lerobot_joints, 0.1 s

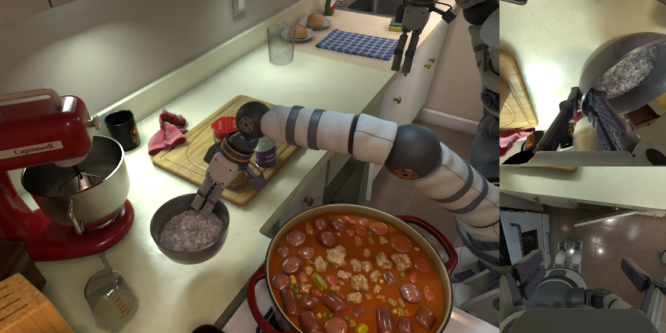R joints 168 28 79 80 -39 -115 59, 311 -138 248, 0 0 -100, 0 -100 0, 120. L joints 162 25 10 59 -43 -61 4, 578 437 113, 40 29 -87, -12 96 26, 12. Torso joints 398. Camera 194 865 687, 40 -65 -64, -87 -49 -5
{"right_j1.pos": 168.4, "right_j2.pos": 27.6, "right_j3.pos": 79.3, "right_j4.pos": 80.0, "right_j5.pos": -39.2, "right_j6.pos": -115.3, "right_j7.pos": 59.3, "right_grip.pos": 100, "left_j1.pos": 162.0, "left_j2.pos": 24.6, "left_j3.pos": 10.1, "left_j4.pos": 58.8, "left_j5.pos": -42.7, "left_j6.pos": -60.5, "left_j7.pos": 4.2, "left_grip.pos": 10, "t1.pos": 398.2}

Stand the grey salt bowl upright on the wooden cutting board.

{"right_j1.pos": 168.4, "right_j2.pos": 27.8, "right_j3.pos": 79.3, "right_j4.pos": 80.3, "right_j5.pos": -39.1, "right_j6.pos": -115.2, "right_j7.pos": 59.3, "right_grip.pos": 100, "left_j1.pos": 163.2, "left_j2.pos": 23.7, "left_j3.pos": 10.6, "left_j4.pos": 58.5, "left_j5.pos": -42.7, "left_j6.pos": -61.9, "left_j7.pos": 2.8, "left_grip.pos": 0, "t1.pos": 398.5}
